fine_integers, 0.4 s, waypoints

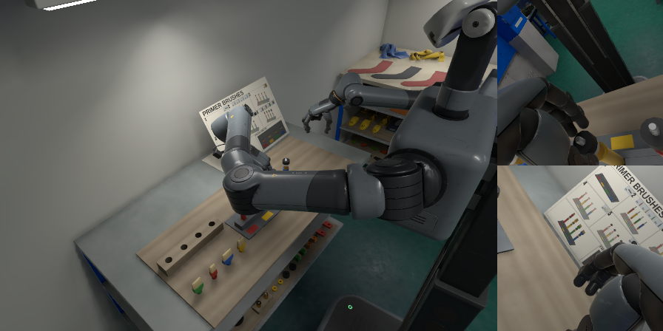R 476 -312 173, 1 0 -100, 94 35 0, 55, tips 16 10 124, 27 82 124, 6 82 124, -13 40 67. L 511 65 158, 0 0 -100, 95 30 0, 31, tips 17 -23 123, 26 -71 124, 6 -71 124, -13 -41 60. Camera 38 711 875, 48 -61 -63, -81 -58 -6
47573,-31150,17343,17940,25712,12,5536,1647,1048,12358,2679,8235,12450,560,8233,12442,-1308,3998,6660,51084,6498,15777,-18508,-25320,-6,3137,1745,-2321,12315,2572,-7098,12440,560,-7118,12429,-1333,-4106,5961

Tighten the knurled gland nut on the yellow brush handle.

47562,-31128,17361,17917,25719,-15,5499,1653,1144,12391,2642,8244,12446,560,8265,12448,-1324,3982,6660,51172,6516,15796,-7871,-30403,100,3341,1648,-2180,12316,2565,-7120,12439,560,-7173,12427,-1333,-4006,6561
